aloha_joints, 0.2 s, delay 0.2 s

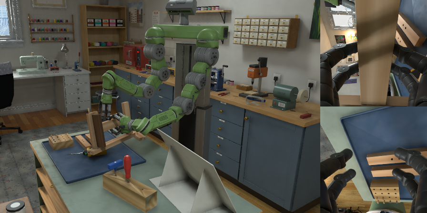R joints 14 -21 59 82 104 152 39, 437 -339 169, 4 -22 -98, 54 83 -16, 62, tips 19 -39 146, 18 39 147, -18 39 147, -18 -39 147. L joints -9 31 -3 58 -130 101 57, 560 -133 187, -6 -98 -16, -1 16 -99, 42, tips 17 32 144, 18 -27 144, -18 -27 144, -18 31 145. Torso joints 794. Base. Camera 1688 1002 747, -78 -56 -28, -58 81 2
[-0.165, 0.540, -0.047, 1.013, -2.271, 1.760, 0.998, 0.34, 0.017, 0.032, 0.144, 0.018, -0.027, 0.144, -0.018, -0.027, 0.144, -0.018, 0.031, 0.145, 0.246, -0.359, 1.023, 1.436, 1.811, 2.655, 0.679, 0.49, 0.019, -0.039, 0.146, 0.018, 0.039, 0.147, -0.018, 0.039, 0.147, -0.018, -0.039, 0.147, 0.794, 0.000, 0.000, 0.000]

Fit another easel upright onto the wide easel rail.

[-0.165, 0.530, -0.032, 1.021, -2.274, 1.760, 1.001, 0.22, 0.018, -0.017, 0.120, 0.022, 0.031, 0.102, -0.014, 0.031, 0.101, -0.014, -0.032, 0.099, 0.073, -0.578, 0.938, 1.644, 1.804, 2.657, 1.486, 0.49, 0.019, -0.040, 0.146, 0.018, 0.039, 0.147, -0.018, 0.039, 0.147, -0.018, -0.039, 0.147, 0.793, 0.000, 0.000, 0.000]
